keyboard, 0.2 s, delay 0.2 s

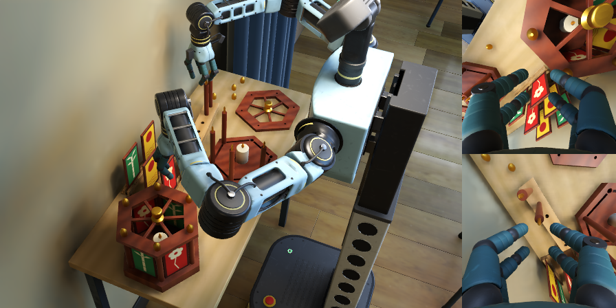R -71 1080 1360, 0 100 0, 65 0 -76, 27, tips 19 -22 131, 19 22 131, -19 21 131, -19 -22 131. L -119 1040 925, 0 100 0, -93 0 -36, 27, tips 18 22 131, 19 -22 131, -19 -22 131, -19 22 131. Base. Camera 1285, 2 73 68, 100 -2 0

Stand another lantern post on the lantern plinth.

R> f18 x2 thumb 0 3 0 index 0 -4 0 middle 0 -3 0 ring 0 3 0
